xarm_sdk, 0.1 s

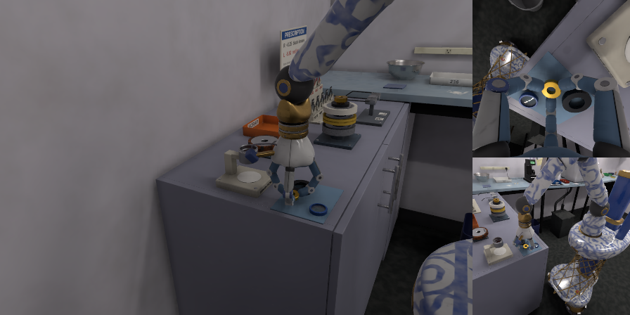R 489 -102 19, -1 0 -100, 24 -97 -1, 25, tips 0 -21 131, 19 10 131, -17 10 132. Base. Camera 247 488 410, 50 -76 -42, -85 -53 -5
arm.set_servo_cartesian([489.3, -102.1, 18.6, -179.7, 0.3, 14.0])
arm.set_gripper_position(150)
arm.move_thumb(0.0, -20.5, 131.2)
arm.move_index(19.0, 9.9, 131.3)
arm.move_middle(-17.4, 9.6, 131.6)
base.move(0.0, 0.0, 0.0)

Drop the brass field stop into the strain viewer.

arm.set_servo_cartesian([502.3, -107.4, 62.4, -179.6, 0.4, 14.0])
arm.set_gripper_position(60)
arm.move_thumb(0.0, -15.0, 128.2)
arm.move_index(9.6, 5.3, 126.0)
arm.move_middle(-7.6, 4.6, 126.2)
base.move(-0.1, -0.1, 0.0)
